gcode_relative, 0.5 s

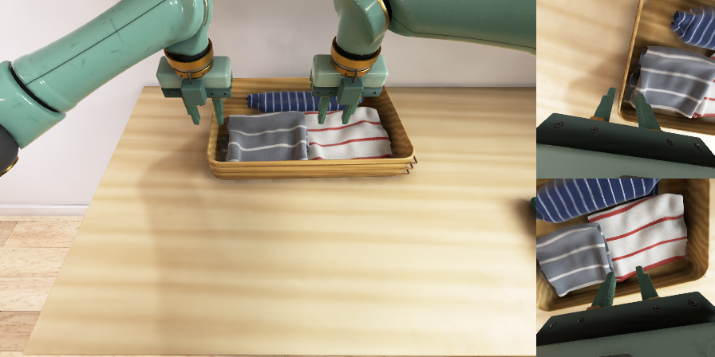R 591 -127 891, 13 0 -99, -1 -100 0, 36. L 593 119 887, 13 1 -99, 1 -100 -1, 36. Base. Head 0 54. Camera 196 1 1235, 58 0 -81, 0 -100 0

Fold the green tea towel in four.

M100 (base) 0.8 -56.6 0.1
